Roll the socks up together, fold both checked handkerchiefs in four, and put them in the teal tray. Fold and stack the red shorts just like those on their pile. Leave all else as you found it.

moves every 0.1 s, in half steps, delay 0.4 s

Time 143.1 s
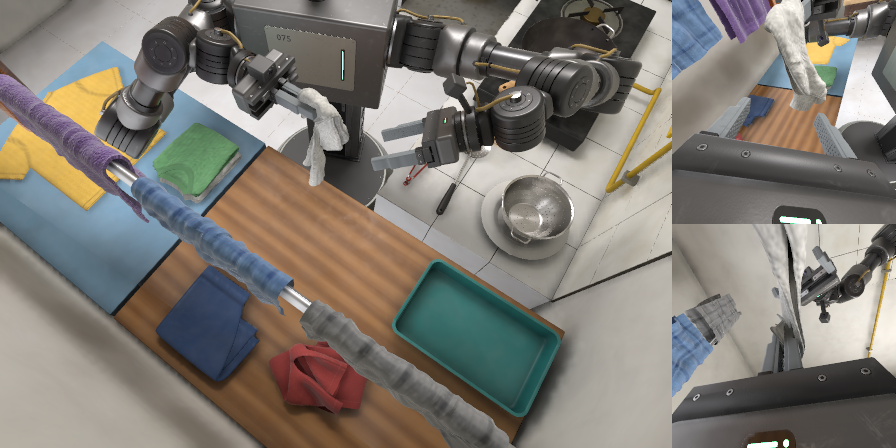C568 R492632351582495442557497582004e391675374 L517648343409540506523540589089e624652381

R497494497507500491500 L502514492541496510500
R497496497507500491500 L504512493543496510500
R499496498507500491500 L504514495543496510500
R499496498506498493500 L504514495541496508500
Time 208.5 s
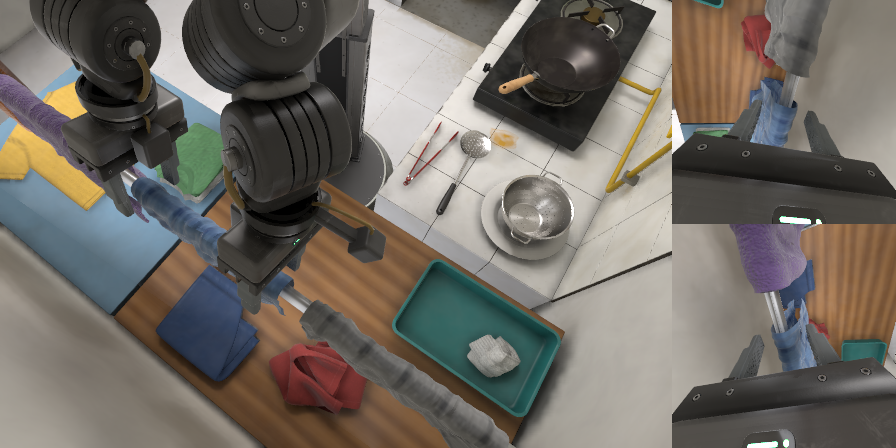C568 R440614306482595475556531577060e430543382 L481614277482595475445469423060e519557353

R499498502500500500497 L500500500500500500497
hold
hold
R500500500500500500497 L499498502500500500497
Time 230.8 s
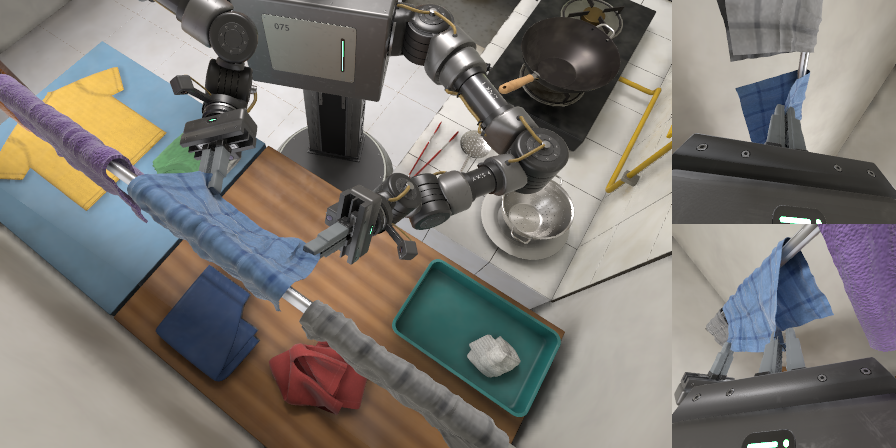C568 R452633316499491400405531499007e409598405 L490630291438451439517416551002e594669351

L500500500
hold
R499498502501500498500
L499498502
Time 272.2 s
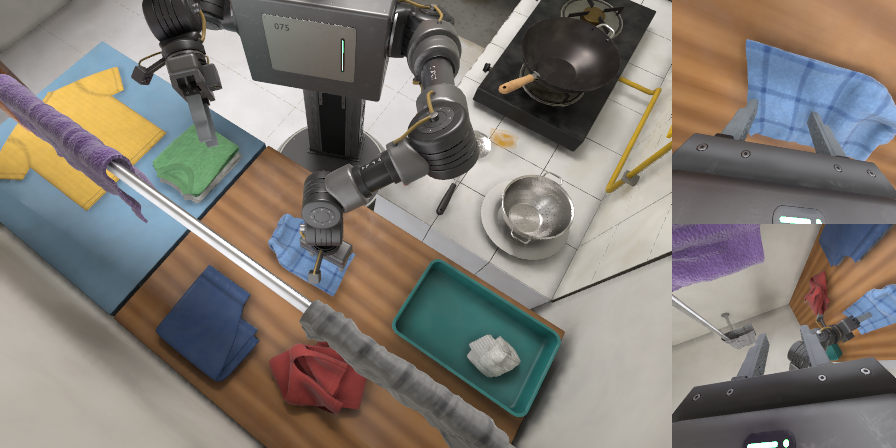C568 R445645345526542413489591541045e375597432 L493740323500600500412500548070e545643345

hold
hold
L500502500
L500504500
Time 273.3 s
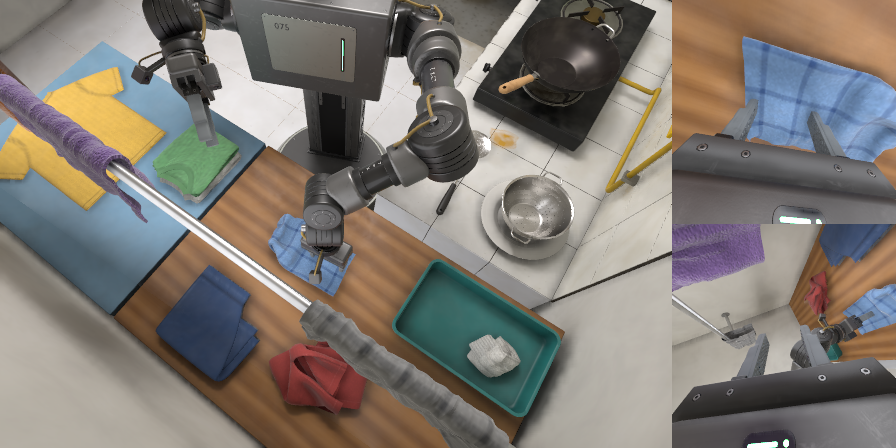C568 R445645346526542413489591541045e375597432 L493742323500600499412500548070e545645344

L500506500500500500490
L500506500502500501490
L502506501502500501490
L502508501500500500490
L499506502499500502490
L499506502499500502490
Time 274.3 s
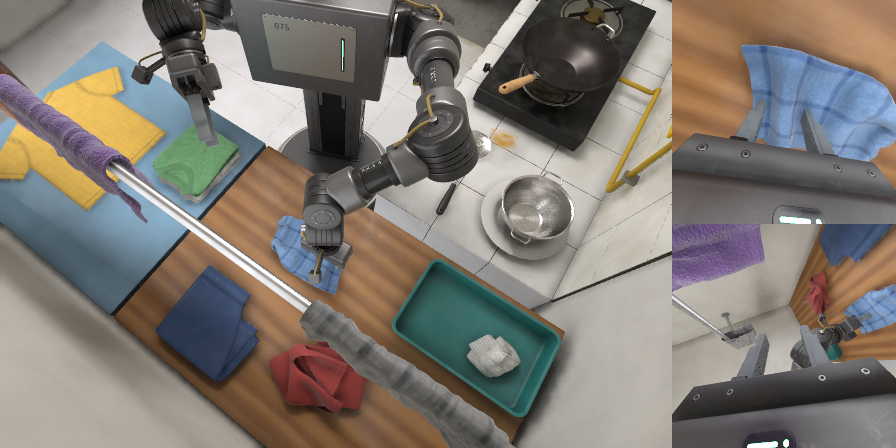C568 R445645346526542413489591541045e375597432 L493742323500600499412500548041e545645344

L499506502500500500490
L499508502502500501490
L499508502502500501490
L500506500502500501494
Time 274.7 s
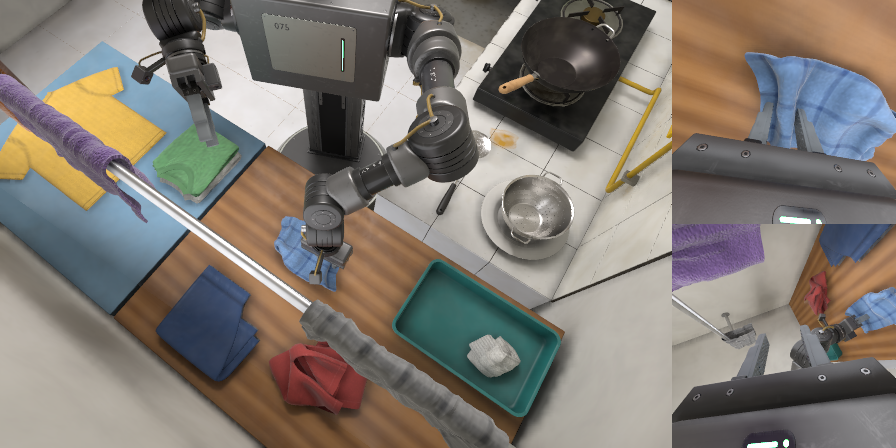C568 R445645346526542413489591541045e375597432 L493742323500600499412500548021e545645344

L499506502500500500494
L500506500500500500495
L500508500499500502495
hold
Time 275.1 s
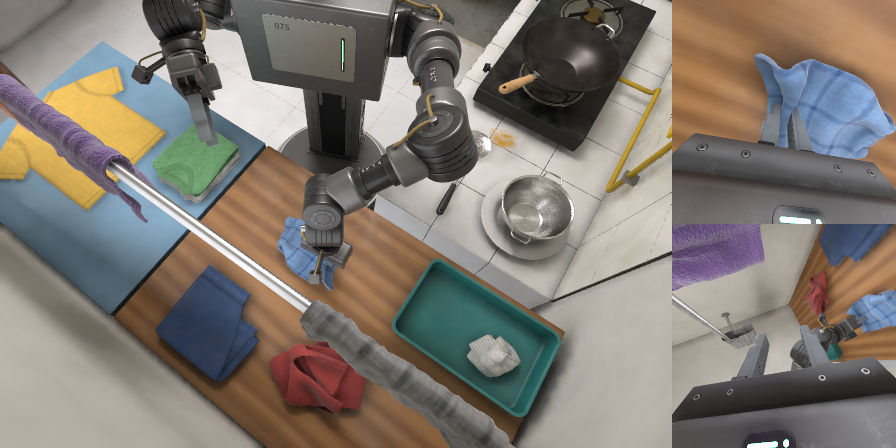C568 R445645346526542413489591541045e375597432 L493742323500600500412500548009e544645344

L502506501
hold
hold
hold
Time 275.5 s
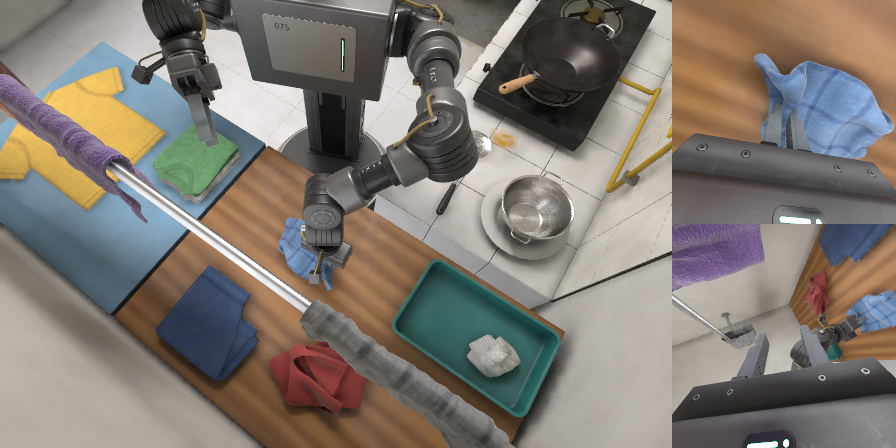C568 R445645346526542413489591541045e375597432 L493742323500600499412500547008e545645344

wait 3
L500502500
hold
L500498500
L499490502502502499500
L499478502
L499468502
L499460502
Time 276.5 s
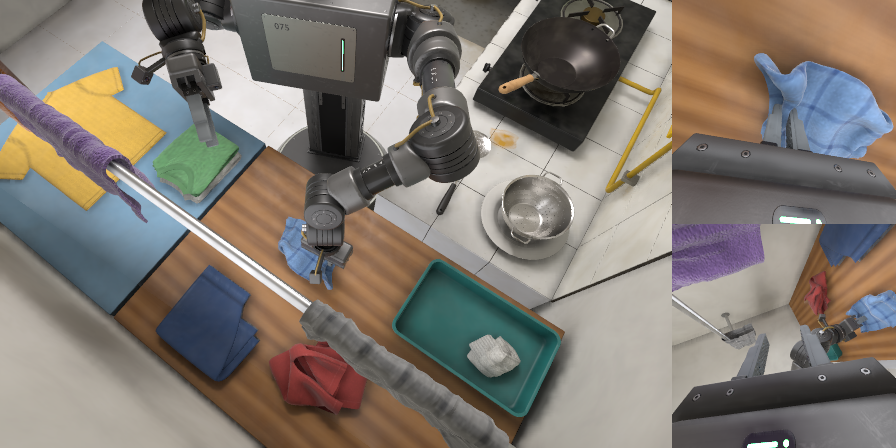C568 R445645346526542413489591541045e375597432 L493742323499600499412500547008e545645344

L498456501
L495454503
L492452506
L487448509
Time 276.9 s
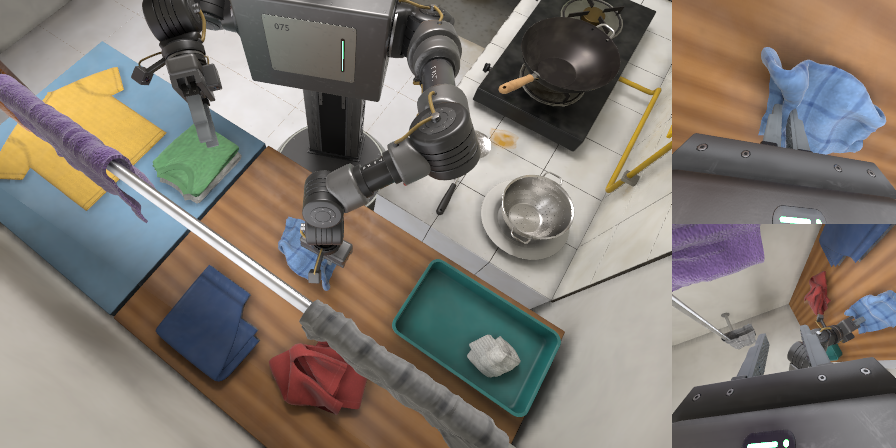C568 R445645345526542413489591541045e375597432 L493738323500600500412500548008e545642345

L483446510501500498500
L480444511
L480446513
L480446513
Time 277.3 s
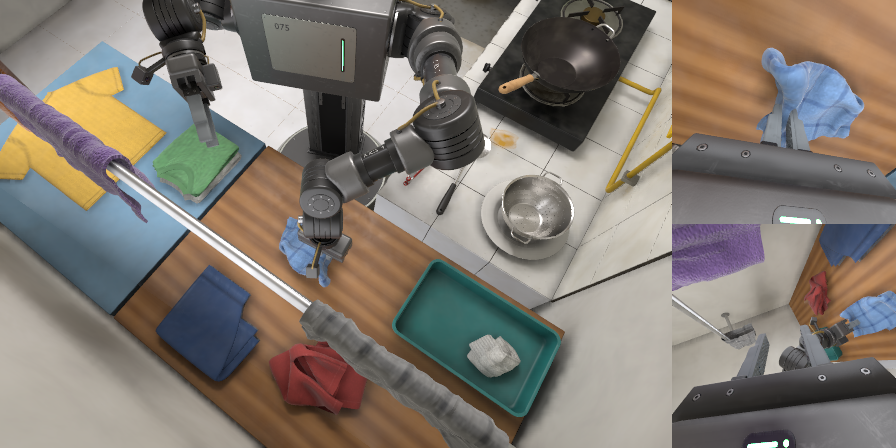C568 R445645345526542413489591541045e375597432 L492728324500600500412500548008e545635348

L479446515
L479444515
L477446516
L477446516e480462526
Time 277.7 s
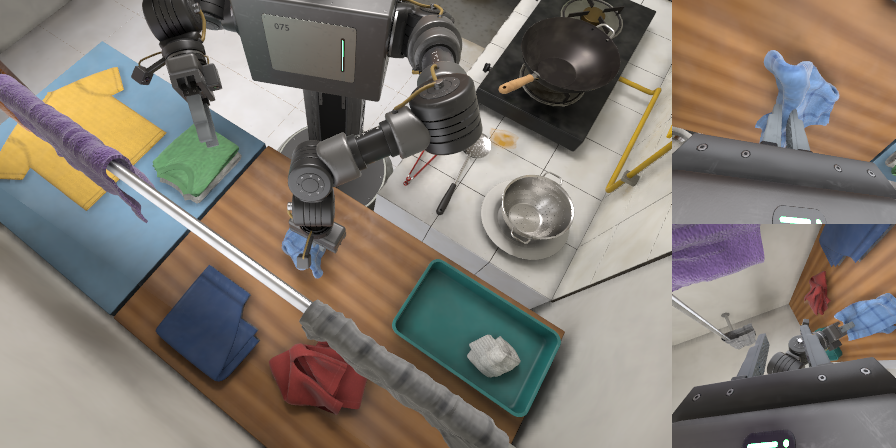C568 R445645345526542413489591541045e375597432 L488717326501600501412500548008e542629351

L477448516e479456531
L479452515e480456534
L482456513e484464529
L485464510
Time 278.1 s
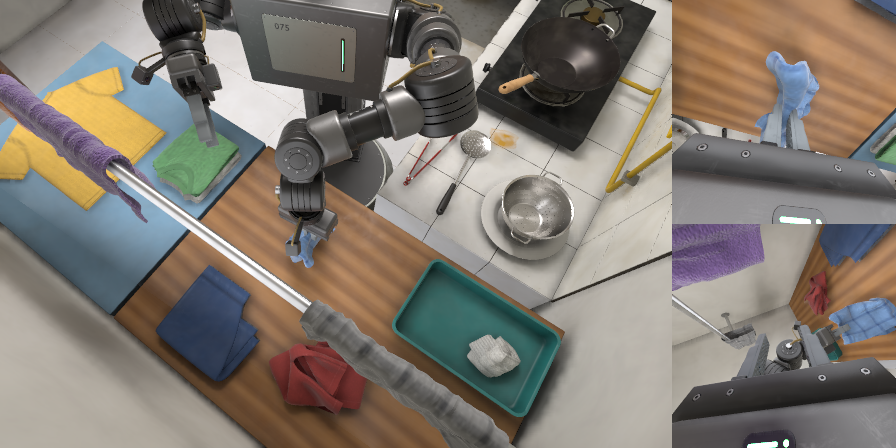C568 R445645345526542413489591541045e375597432 L484707329501600501412500548008e539622355

L488472507
L494484507
L497492503
hold
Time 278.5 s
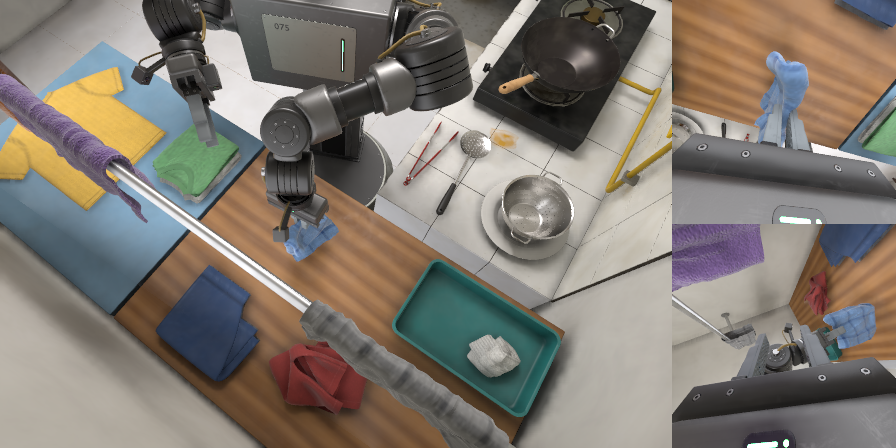C568 R445645346526542413489591541045e375597432 L480698332501600501412500548008e536616360

hold
hold
hold
hold
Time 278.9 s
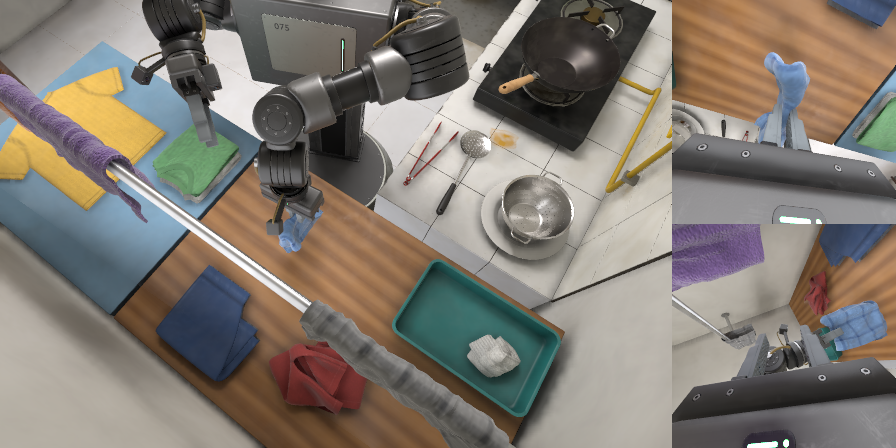C568 R445645345526542413489591541045e375597432 L479694333501600501412500548008e534614362

L500498500
hold
hold
hold
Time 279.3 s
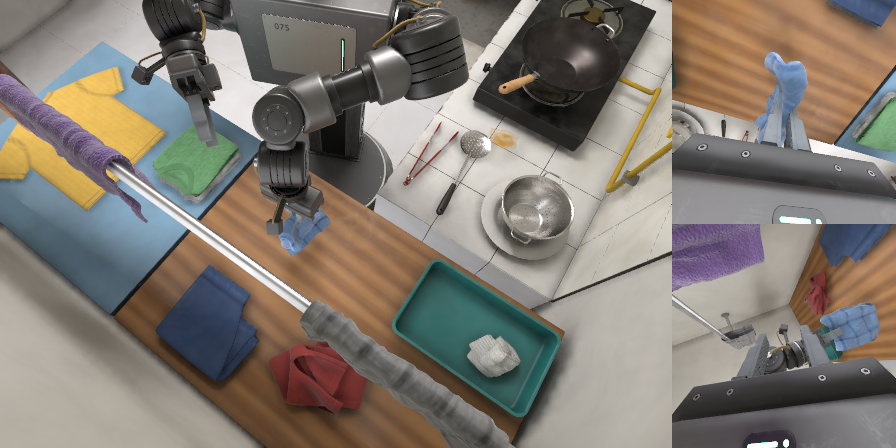C568 R445645345526542413489591541045e375597432 L479694333501600501412500548008e534614362

hold
hold
hold
hold
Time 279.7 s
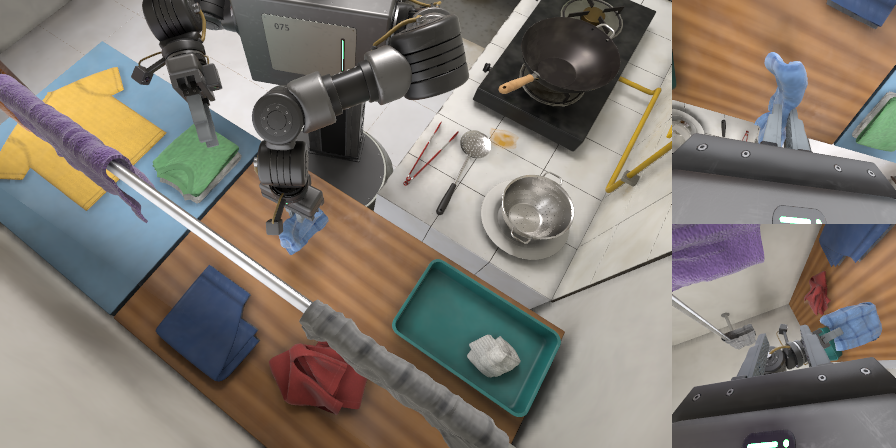C568 R445645345526542413489591541045e375597432 L479694333501600501412500548008e534614362

hold
hold
hold
hold
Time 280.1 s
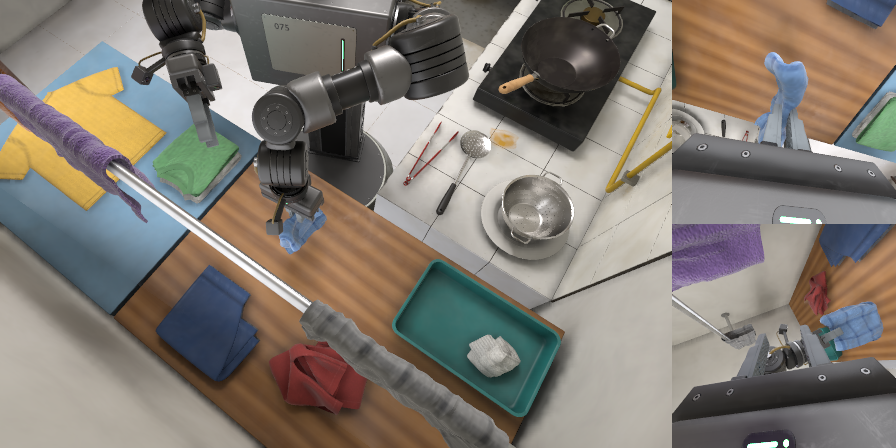C568 R445645345526542413489591541045e375597432 L479694333501600501412500548008e534614362

hold
hold
hold
hold
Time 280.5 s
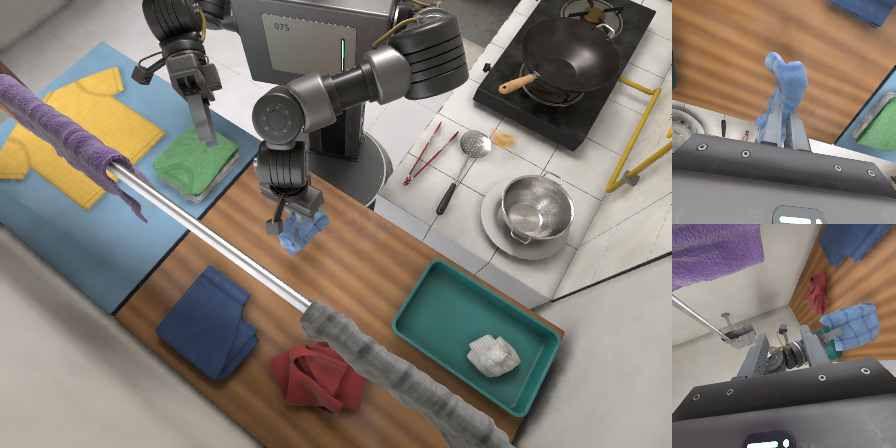C568 R445645345526542413489591541045e375597432 L479694333501600501412500548008e534614362

hold
hold
hold
L500500500
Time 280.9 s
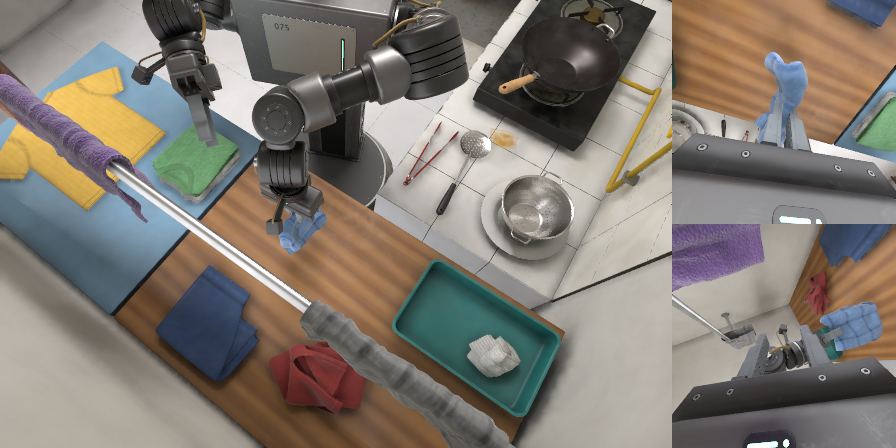C568 R445645345526542413489591541045e375597432 L479694333501600501412500548008e534614362

L501500498500504500500
L499500496498508499500
L498502493498514499500
L495502488496522499500
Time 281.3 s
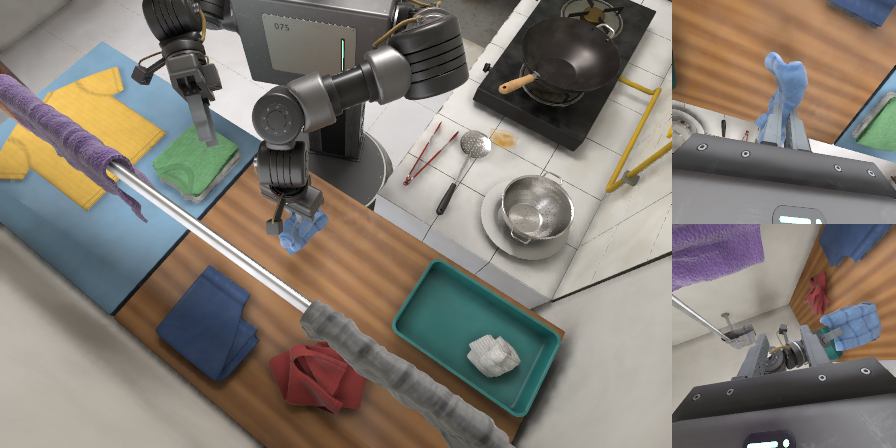C568 R445645345526542413489591541045e375597432 L479694333501600501412500548008e534614362

L494502484494528498500
L493502481494534500500
L493504479494536500500
L494504477492538498500
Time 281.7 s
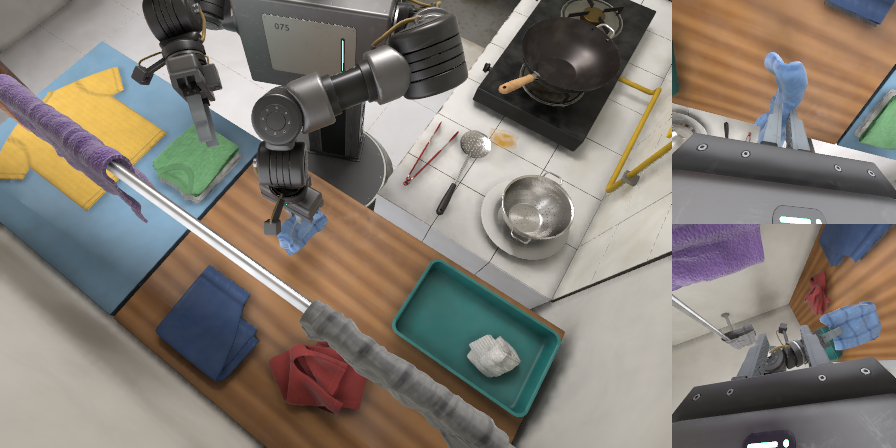C568 R445645345526542413489591541045e375597432 L478695332501600500416501554008e533614362

L491502479492538498500
L491502479492538498500
L491502479492536498500
L493504479492536498500
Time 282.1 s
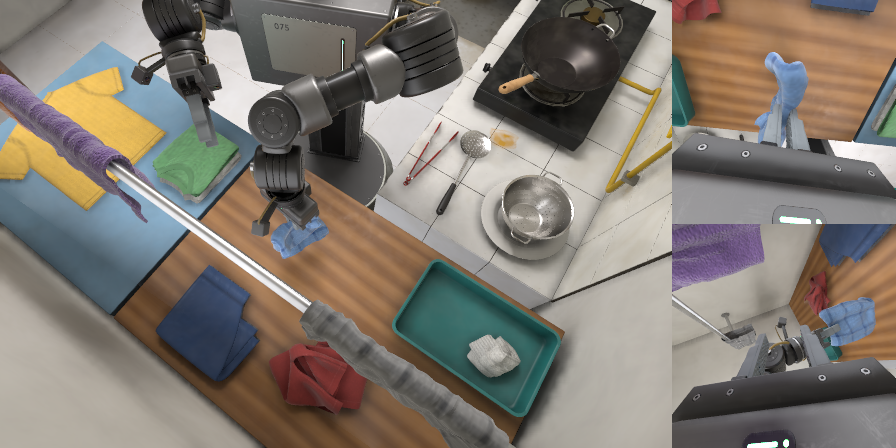C568 R445645345526542413489591541045e375597432 L477695329501600496428503569008e531613363

L491504479494538500500
L491502479494538500500
L491502479494538498500
L493502479492536498500
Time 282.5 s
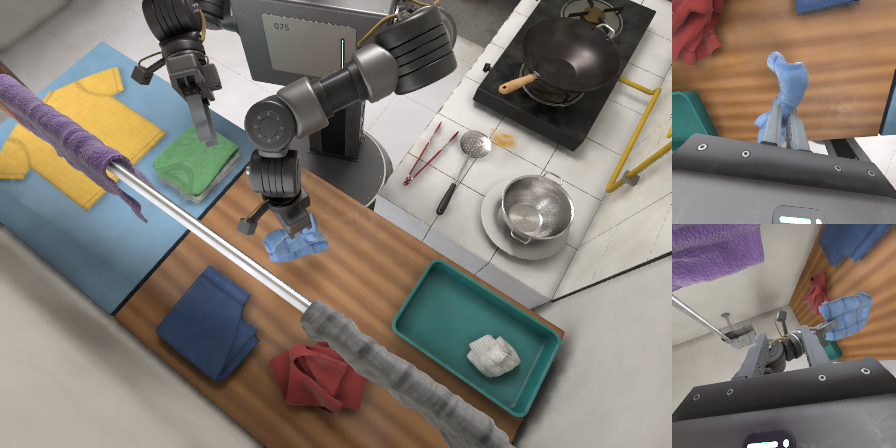C568 R445645345526542413489591541045e375597432 L475696324501600490450509586008e528613364

L491502479492536498500
L491502479492538498500
L491504481492538498500
L491504481494538500500e500506494
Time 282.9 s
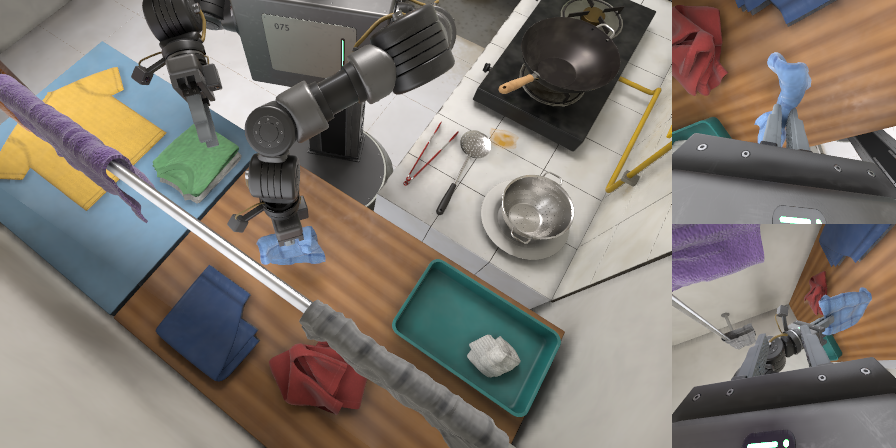C568 R445645345526542413489591541045e375597432 L474696320499599486474513596008e527613364

L491504479494536498500e503510490
L491502479494536498500e505514489
L491502479492538498500e506514487
L491504481492536498500
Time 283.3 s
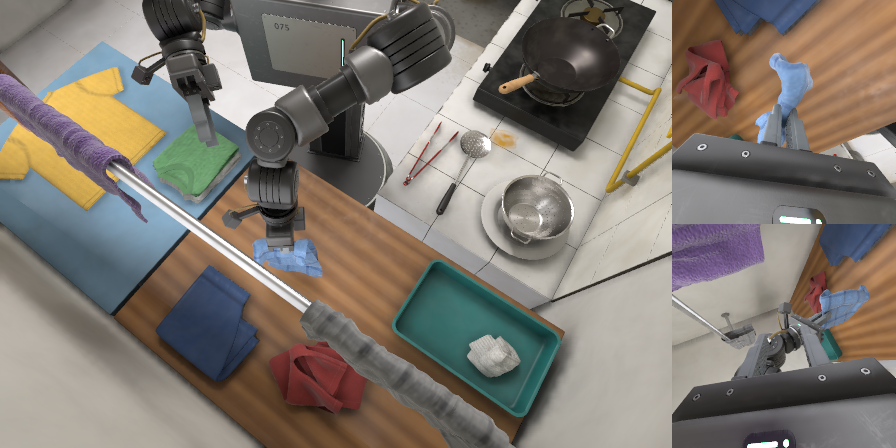C568 R445645345526542413489591541045e375597432 L472697316496598483496517598008e526613365

L493504481494536498500
L494510486494532500500
L496516491494526500500e510512488
L501526498496518499500e514520481
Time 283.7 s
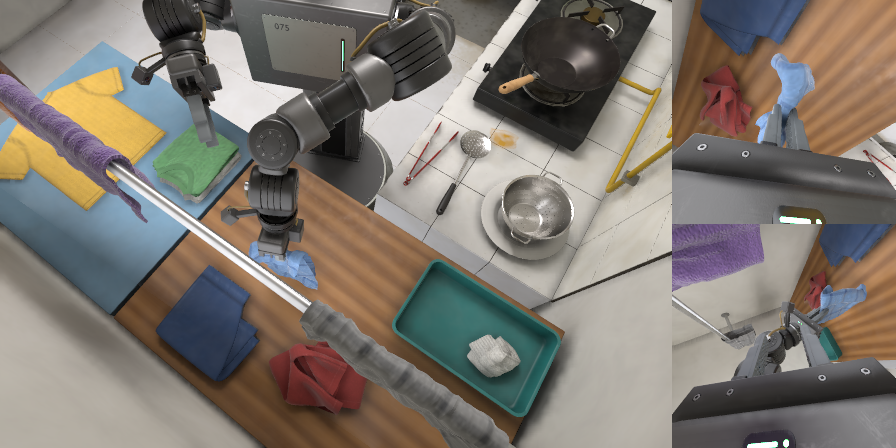C568 R445645345526542413489591541045e375597432 L470698312492598479524522594008e527616362

L505532504498512499500
L507538510
L512542518
L514542525
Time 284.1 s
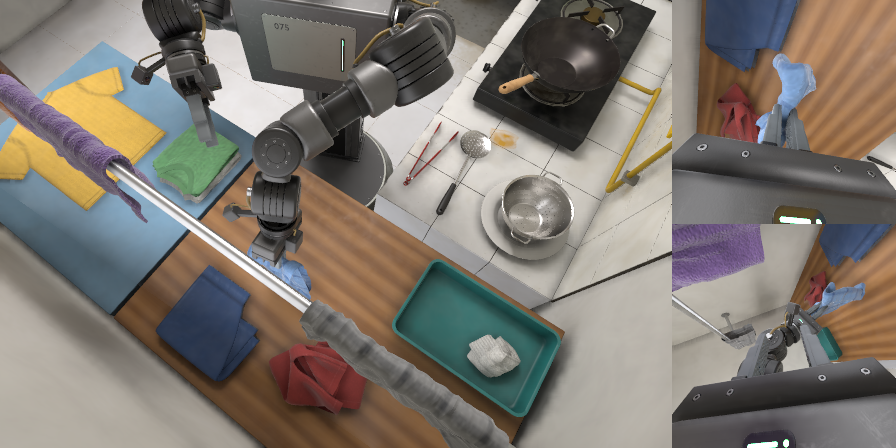C568 R445645346526542413489591541045e375597432 L469700309488597478541525587008e528617361

L515540529
L518540532
L517540534
L519540535
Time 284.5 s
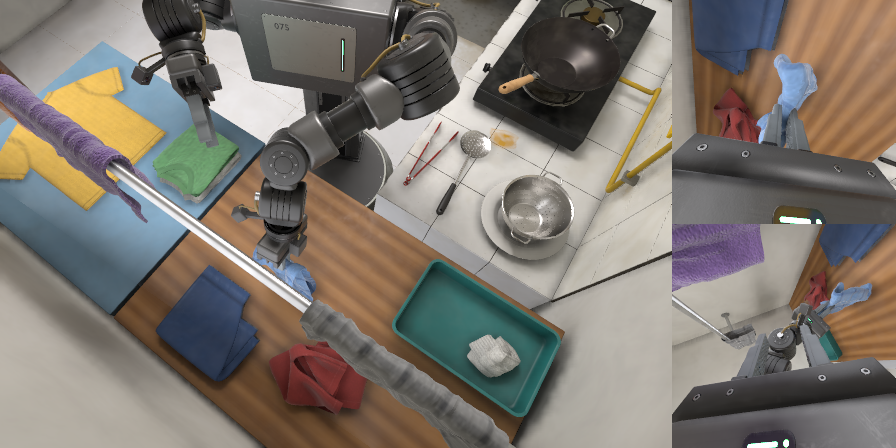C568 R445645345526542413489591541045e375596432 L470707311488597477546526585008e531620358

L517538534
L519538537
L517538536
L519538535
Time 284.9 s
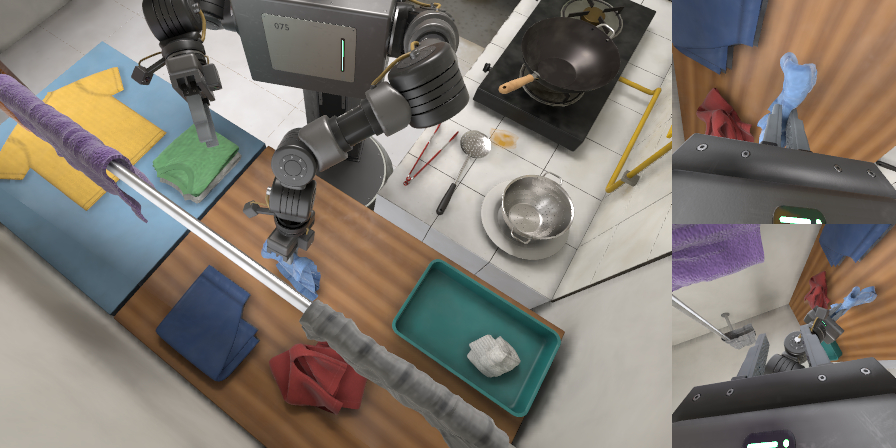C568 R445645345526542413489591541045e375596432 L474716318487597477546526585008e536623355

L519536535
L519532535
L519530537
L519530537
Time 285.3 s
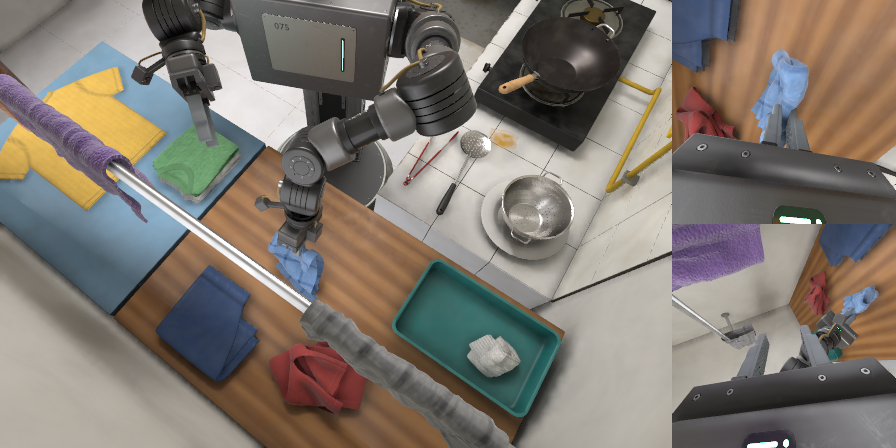C568 R445645345526542413489591541045e375596432 L477723324487597477546526585008e539626353

L519530537
L517528534
L517526530
L514522525
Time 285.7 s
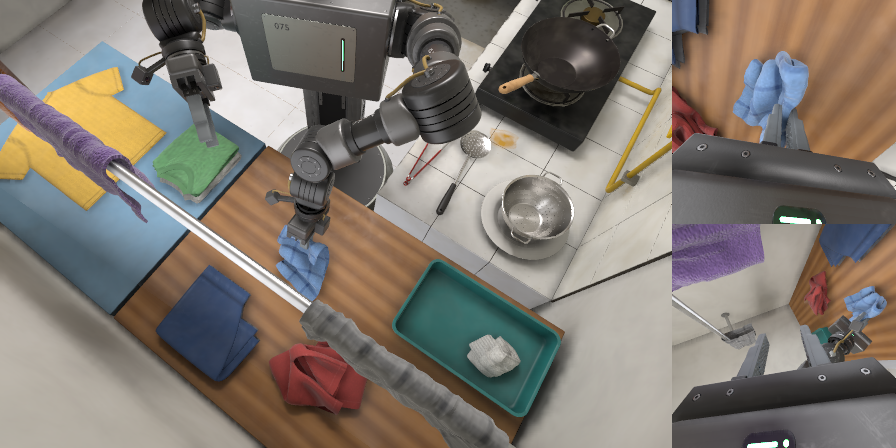C568 R445645345526542413489591541045e375596432 L481729330487597477546526585008e541627352

L511516520
L507510512
L505504505
hold
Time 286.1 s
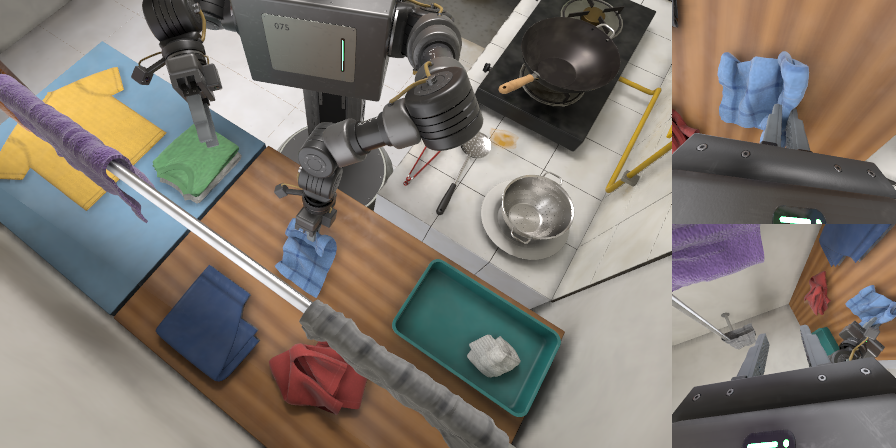C568 R445645345526542413489591541045e375596432 L485735338487597477546526585008e542630350

hold
L500500500
hold
hold
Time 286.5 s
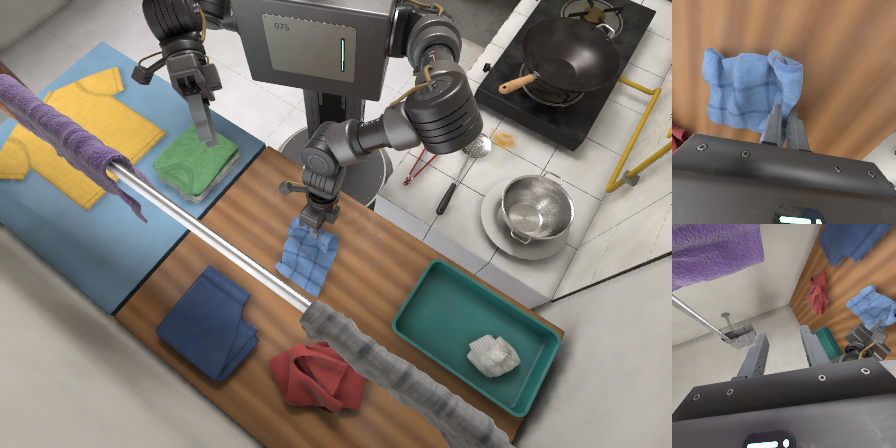C568 R445645345526542413489591541045e375596432 L486737340487597477546526585008e542631350

R500502500499500502460
R501508498499498502460
R502522494503496503460
R503540490507494506460
R506562487510490509500
R507582483513486514500
R508598479517482515500e496540441
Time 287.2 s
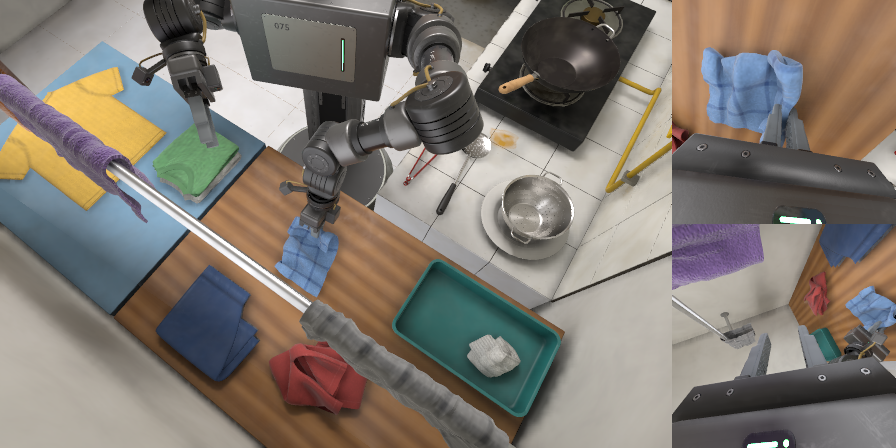C568 R445647345526543414487590541025e374597431 L486737340487597477546526585008e542631350

R509606476518482518500e499542437
R509608476518480518500e502546434 Le495494503
R508608477518480518500e504548435
R508610477518480518500
